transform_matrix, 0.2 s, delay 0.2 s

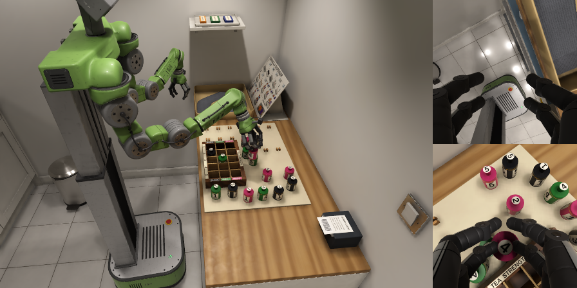R 632 -73 167, 38 -33 -86, -67 -74 -1, 5, tips 18 -11 145, 18 10 144, -18 16 146, -18 -16 146. L 310 525 137, 0 -1 -100, 85 -52 0, 54, tips 18 35 147, 18 -35 146, -18 -35 146, -18 35 147. Base. Camera 277 -1020 992, 13 76 -63, 99 -17 0
right matrix: 0.639 -0.670 0.377 0.632 -0.581 -0.742 -0.333 -0.073 0.503 -0.006 -0.864 0.167; gripper: 0.005; thumb: 0.018 -0.011 0.145; index: 0.018 0.010 0.144; middle: -0.018 0.016 0.146; ring: -0.018 -0.016 0.146
left matrix: 0.522 0.853 -0.003 0.310 0.853 -0.522 -0.006 0.525 -0.007 0.000 -1.000 0.137; gripper: 0.054; thumb: 0.018 0.035 0.147; index: 0.018 -0.035 0.146; middle: -0.018 -0.035 0.146; ring: -0.018 0.035 0.147
base: 0.000 0.000 0.000

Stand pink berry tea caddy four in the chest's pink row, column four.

right matrix: 0.441 -0.861 0.254 0.559 -0.747 -0.508 -0.428 -0.084 0.498 -0.001 -0.867 0.162; middle: -0.018 0.008 0.144; ring: -0.018 -0.009 0.144
left matrix: 0.522 0.853 -0.002 0.309 0.853 -0.522 -0.006 0.524 -0.006 0.001 -1.000 0.137; thumb: 0.018 0.034 0.147; ring: -0.018 0.035 0.146
base: 0.000 0.000 0.001
